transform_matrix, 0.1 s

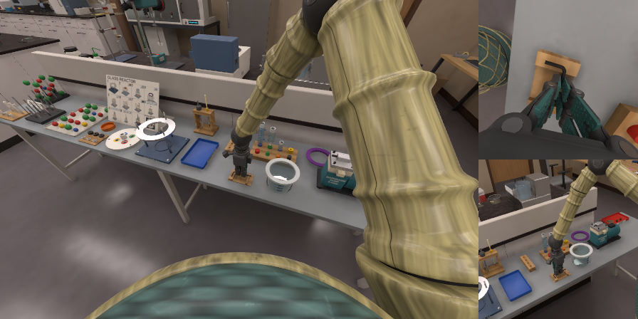R 684 -9 29, 1 0 -100, 95 -32 1, 5. Base. Head 0 46. Camera 131 0 692, 70 0 -72, 0 -100 0
matrix: 0.323 0.946 0.006 0.684 0.946 -0.323 -0.004 -0.009 -0.002 0.007 -1.000 0.029; gripper: 0.005
base: 0.000 0.000 0.000
head: 0.001 0.801

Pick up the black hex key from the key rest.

matrix: 0.323 0.947 0.007 0.685 0.947 -0.323 -0.004 -0.010 -0.002 0.008 -1.000 0.035; gripper: 0.000
